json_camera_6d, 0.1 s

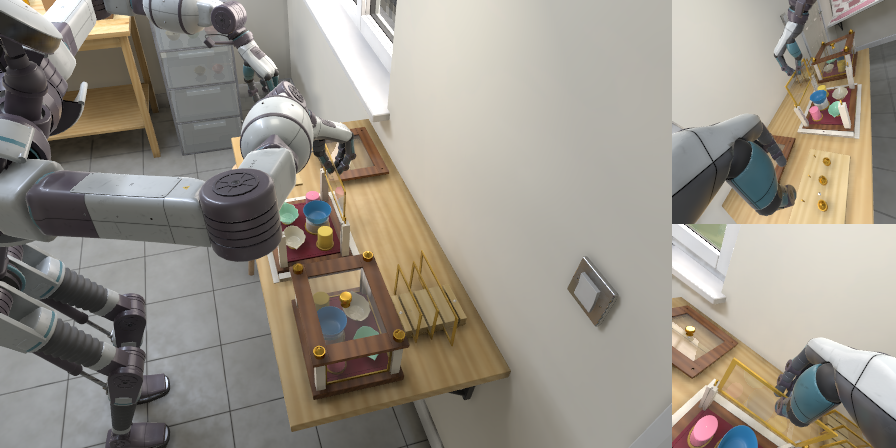R -3 -152 1352, 7 73 69, 95 -26 19, 0, tips 21 47 153, 33 67 154, 9 65 155. L -224 -384 1587, -1 72 69, -86 -36 36, 19, tips 21 -31 153, 23 -86 155, 9 -55 93. Base. Camera 1067, 1 -72 -70
{"right": {"position": [-0.003, -0.152, 1.352], "rotation": [-0.316, -0.636, 0.704, 0.947, -0.262, 0.188], "gripper": 0.000, "thumb": [0.021, 0.047, 0.153], "index": [0.033, 0.067, 0.154], "middle": [0.009, 0.065, 0.155]}, "left": {"position": [-0.224, -0.384, 1.587], "rotation": [-0.507, 0.594, -0.625, -0.862, -0.360, 0.357], "gripper": 0.019, "thumb": [0.021, -0.031, 0.153], "index": [0.023, -0.086, 0.155], "middle": [0.009, -0.055, 0.093]}, "base": [0.000, 0.000, 0.000]}

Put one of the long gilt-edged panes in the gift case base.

{"right": {"position": [-0.003, -0.149, 1.355], "rotation": [-0.316, -0.636, 0.704, 0.947, -0.262, 0.188], "gripper": 0.000, "thumb": [0.021, 0.054, 0.151], "index": [0.032, 0.064, 0.153], "middle": [0.008, 0.061, 0.153]}, "left": {"position": [-0.224, -0.385, 1.587], "rotation": [-0.507, 0.594, -0.625, -0.862, -0.360, 0.357], "gripper": 0.019, "thumb": [0.021, -0.031, 0.153], "index": [0.022, -0.085, 0.155], "middle": [0.009, -0.054, 0.092]}, "base": [0.000, 0.000, 0.000]}
